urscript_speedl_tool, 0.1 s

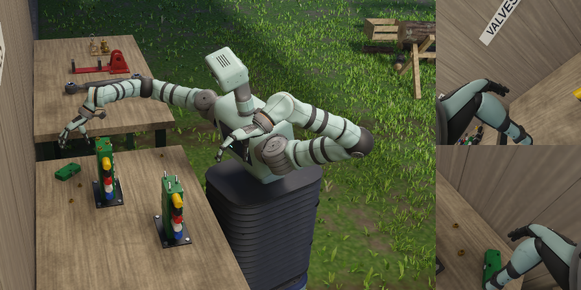R -510 1015 1694, 1 98 -18, -89 -7 -45, 81, tips 13 -10 103, 20 89 104, 6 89 105. L 71 758 1218, -27 94 -18, 80 33 51, 81, tips 13 11 103, 20 -88 105, 5 -90 105. Base. Camera 1157, 2 51 86, 100 -4 0

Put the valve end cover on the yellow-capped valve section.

speedl(in_tool([-0.016, 0.016, 0.008, -0.16, 0.23, 0.56]), a=5) # right
rq_move(0) # right
set_thumb([0.000, 0.000, 0.000]) # right
set_index([0.000, 0.000, 0.000]) # right
set_middle([0.000, 0.000, 0.000]) # right
speedl(in_tool([0.000, 0.000, 0.000, 0.00, 0.00, 0.00]), a=5) # left
rq_move(0) # left
set_thumb([0.000, 0.000, 0.000]) # left
set_index([0.000, 0.000, 0.000]) # left
set_middle([0.000, 0.000, 0.000]) # left
set_base([0.000, 0.000, 0.00])
